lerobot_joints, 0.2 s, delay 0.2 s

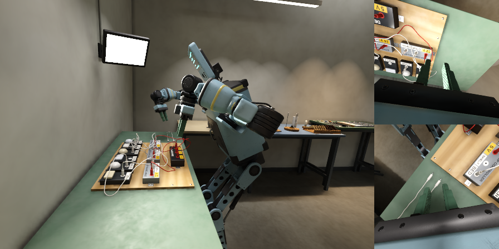R joints 127 60 -98 103 124 -94 83, 421 -275 167, -37 31 -88, 63 78 1, 27. L joints 150 89 -97 127 -81 102 -139, 367 419 244, 20 1 -98, -3 100 0, 27. Torso joints 415. Base. Camera 443 1168 443, -13 -97 -21, -99 13 5
{"right_j1.pos": 126.6, "right_j2.pos": 59.8, "right_j3.pos": -98.1, "right_j4.pos": 103.0, "right_j5.pos": 123.9, "right_j6.pos": -93.6, "right_j7.pos": 82.5, "right_grip.pos": 24, "left_j1.pos": 149.8, "left_j2.pos": 89.1, "left_j3.pos": -97.4, "left_j4.pos": 127.4, "left_j5.pos": -80.9, "left_j6.pos": 101.6, "left_j7.pos": -139.3, "left_grip.pos": 24, "t1.pos": 414.8, "forward.pos": 0.0, "left.pos": 0.0, "turn_left.pos": 0.0}

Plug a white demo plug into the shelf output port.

{"right_j1.pos": 121.2, "right_j2.pos": 73.8, "right_j3.pos": -97.8, "right_j4.pos": 106.0, "right_j5.pos": 130.3, "right_j6.pos": -83.4, "right_j7.pos": 92.3, "right_grip.pos": 24, "left_j1.pos": 149.8, "left_j2.pos": 89.1, "left_j3.pos": -97.4, "left_j4.pos": 127.5, "left_j5.pos": -80.9, "left_j6.pos": 101.7, "left_j7.pos": -139.3, "left_grip.pos": 24, "t1.pos": 414.7, "forward.pos": 0.1, "left.pos": -0.2, "turn_left.pos": 0.0}
